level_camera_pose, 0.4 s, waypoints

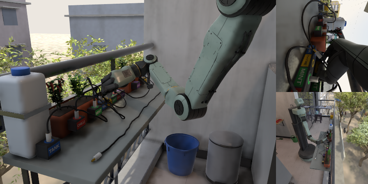R -156 299 1005, -77 59 23, -42 -20 -89, 4, tips 22 40 129, 24 74 130, 8 52 89, -13 49 80. Base. Camera 371, 0 28 96, 100 0 0
R461575501423559523458480411004t500500500i500500500m500500500r500500500 B500500500

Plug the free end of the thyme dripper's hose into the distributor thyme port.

R463578498436576492456455422008t500496499i499503500
